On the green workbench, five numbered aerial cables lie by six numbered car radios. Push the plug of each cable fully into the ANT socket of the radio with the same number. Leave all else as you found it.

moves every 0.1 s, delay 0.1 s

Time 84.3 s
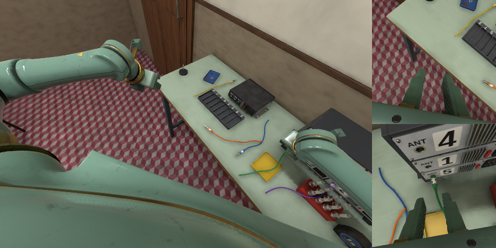C559 R606625300544584531557500418026e619581221 L470596356524582551590500457027e388552305

R494469506500485500500
R491482509499477500500
R488492511499472500500
R485497512500469500500
R485500513500468500500
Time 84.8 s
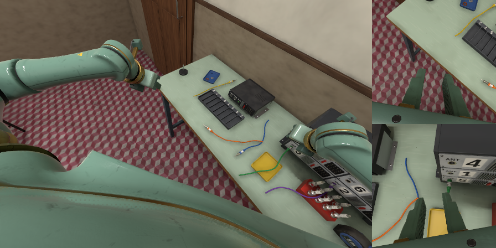C559 R602613305531584544583499444026e624574221 L470596356524582551590500457027e388552305

R485500512500467500500
R484499511501467500500
R484499511501468500500
R484500510500468500500
R485500510500467500500
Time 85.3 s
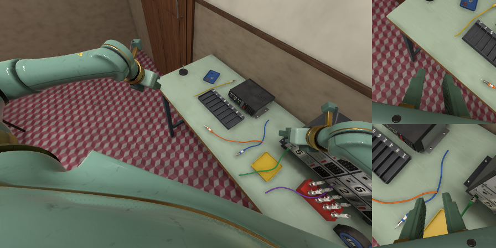C559 R593613311502584553600498500026e627569218 L470596356524582552590500457027e388552305

R485499509500467500500
R484499509500467501500
R484499509500467501500
R484500509500468500500
R483500509500468499500
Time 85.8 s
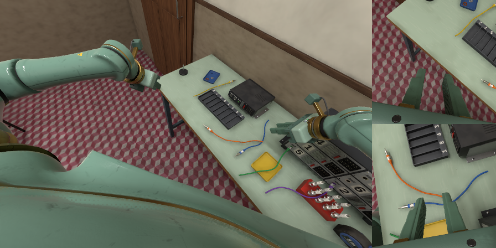C559 R585613316471585544582499557026e627567223 L470596356524582552590500457027e388552305

R483499509500467500500
R484499508500467500500
R484499508500468500500
R484499508500468499500
R485500508500468499500
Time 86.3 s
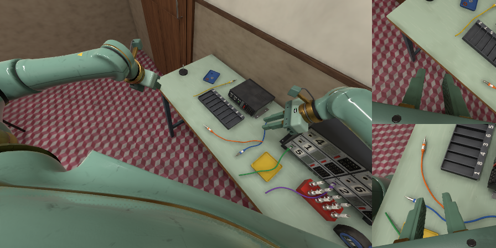C559 R576614321452585520536499593026e622569238 L470596356524582552590501457027e388552305

R486500508500468500500
R487501507500468500500
R488507506500469499500
R491518505500472499500
R495534502500475500500
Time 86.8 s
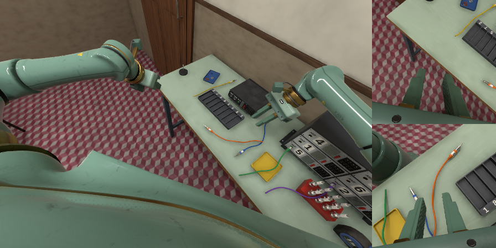C559 R569616325449585489478500598026e612568258 L470596356524582552590501457027e388552305

R498545500501479500500
R500541498501485499500
R501530498501490499500
R501518499500495499500
R500509499500498499500
